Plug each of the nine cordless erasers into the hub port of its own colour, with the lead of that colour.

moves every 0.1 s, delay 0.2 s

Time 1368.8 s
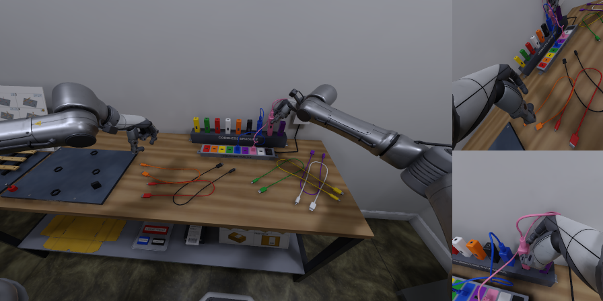C543 R554603415445583509517500599009t516533634i517568636m507549568r489546561e619571305 L430597358499600500451500413013t516470622i518428624m507453580r490457571e353543275 E504542

Rt501512497
Rt501512497
R500498499t501512497
R500500499t501512497
R500501499t501512497
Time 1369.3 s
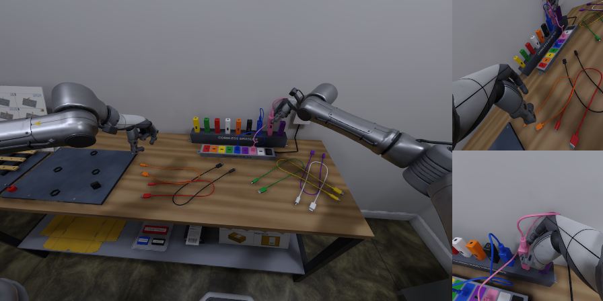C543 R554603414445583509517500599009t516533634i517568636m507549568r489546561e619570305 L430597357499600500451500413013t516470622i518428624m507453580r490457571e352542274 E504542

R500502499t501512497
R500502498t501512497
R501503498t501512497
R502504499t501512497
Rt501512497
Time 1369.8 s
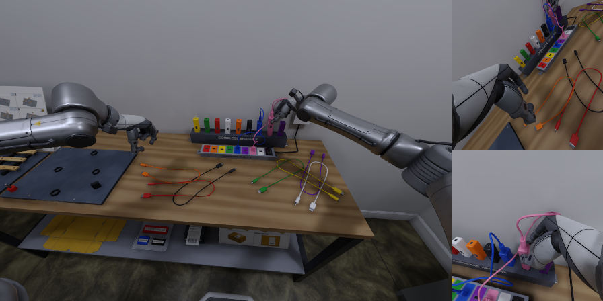C543 R553603414445583509516500599009t516533634i517568636m507549568r489546561e619571305 L430597357499600500451500413013t516470622i518428624m507453580r490457571e352543274 E504542

Rt501512497
Rt501512497
Rt501512497
R501502499t501512497
R501499499t501512497
R500497498500499499500t501512497
R499496496503498497500t501512497
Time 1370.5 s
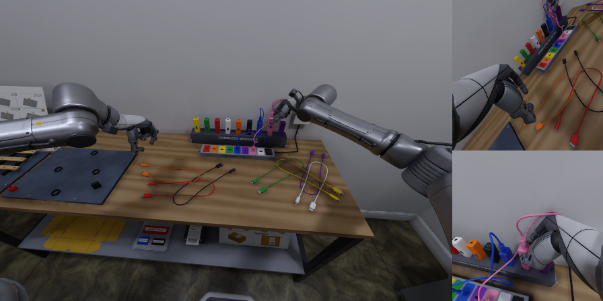C543 R553603415445583509517500599009t516533634i517568636m507549568r489546561e619571305 L430597358499600500451500413013t516470622i518428624m507453580r490457571e353543275 E504542

R498496494506498495500t501512496
R497497493507498495500t501512496
R496498494506498496500t501512497
R498500496t501512497
R500501498501500499500t501512497
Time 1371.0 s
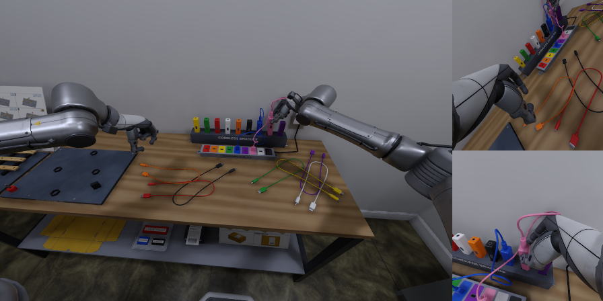C543 R552602413451586514513491599009t516533634i517568636m507549568r489546561e620572304 L430597357499600500451500413013t516470622i518428624m507453580r490457571e352542274 E504542

R501502499t501512497
Rt501512497
R500502498t501511497
R499502498t500511497
R498502497t500511497
